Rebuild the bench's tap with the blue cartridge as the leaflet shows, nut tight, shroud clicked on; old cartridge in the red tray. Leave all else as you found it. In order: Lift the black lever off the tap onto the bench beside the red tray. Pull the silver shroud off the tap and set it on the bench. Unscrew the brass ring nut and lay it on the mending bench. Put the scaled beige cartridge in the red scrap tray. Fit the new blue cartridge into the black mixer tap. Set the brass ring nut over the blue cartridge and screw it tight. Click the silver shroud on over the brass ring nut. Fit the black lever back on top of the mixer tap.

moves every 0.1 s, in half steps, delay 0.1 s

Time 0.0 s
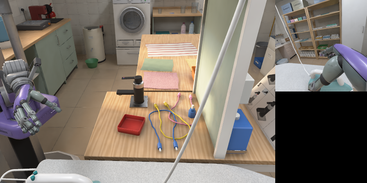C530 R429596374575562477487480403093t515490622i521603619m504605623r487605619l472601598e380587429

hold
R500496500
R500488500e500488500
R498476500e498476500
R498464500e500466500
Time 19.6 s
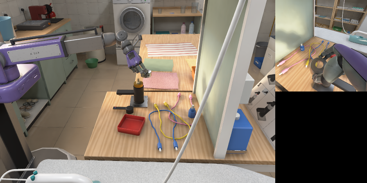C530 R509623508552586503506501400052t515513623i525580623m506580623r492528564l483531557e453584529

R566550541499522504500
R550562532500518502500
R529578519500512500500
R515590508
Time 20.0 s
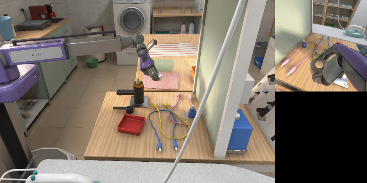C530 R523635516549587495489500401052t515513623i525580623m506580623r492528564l483531557e474593541

R504594501
R498588498502500500500
R496570497
R496548497
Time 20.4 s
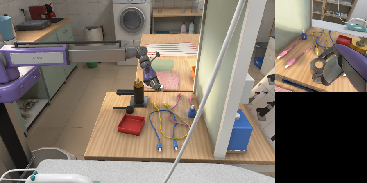C530 R526654518549587494486501401052t515513623i525580623m506580623r492528564l483531557e477610543

R496528497
R498516498t502528493i497482498m500485496
Rt501510499i499494500m500495499r500500499
R498500498498498500500t500499500i500501500m500501500r500500499
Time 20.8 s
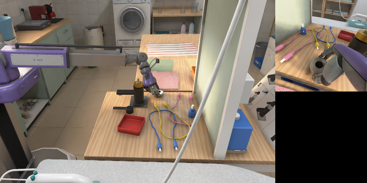C530 R525662518549587494486501401052t515513623i524580623m506580623r492528564l483531557e477617543

Rr499500500
Rt499500500i500501500m500501500r499500500
Rt499500500m500501500r500500499
Rt499498500i500503500m500503500r501500500
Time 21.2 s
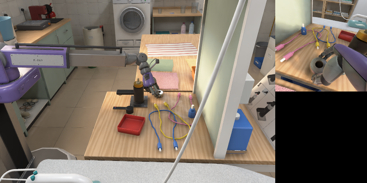C530 R526663517549587494487500401057t516510623i524582623m506582623r492528565l483531557e477617543

Rt500495499i500506500m500507500r500500503l500500504
Rt500493499i500508500m500509500r499501506
Rt500495499m500506500l500500509
Rt500499500i499502500r499503506l500500505
Rr500502505l500500506
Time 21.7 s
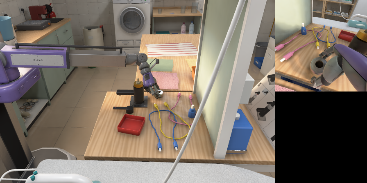C530 R526663517549587494487500401071t515504622i525590623m506590623r492529570l483531561e477617543

R496496499t500501500r500501503l500500505
Rr500501503
Rr500500502l500501502
R498496498r500500502l500501502
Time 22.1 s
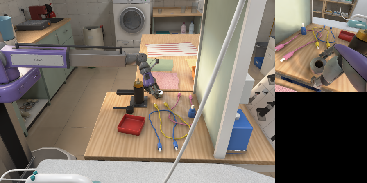C530 R525662518549587494487500401070t515505622i524590623m506590623r491531577l482531568e477617543

hold
Rl500501502
R498490498
R498474498
R496452497t500503500i500498500m500496500
R494428497502500502500t500504500i500496500m500495500
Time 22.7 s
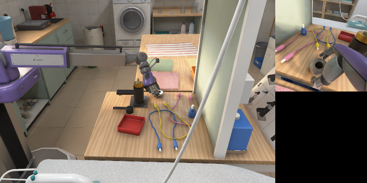C530 R525660518549587494487500401070t515505622i524590623m506590623r491531578l482532570e477615543

R487416492501502506500t500504500i500496500
R476422484502504511500t500503500
R465430476505506517500t500515499i500492501m500493500r500499497l501500498
R452432468506508525500t499500500i500499500m501499500r500500499l500500501
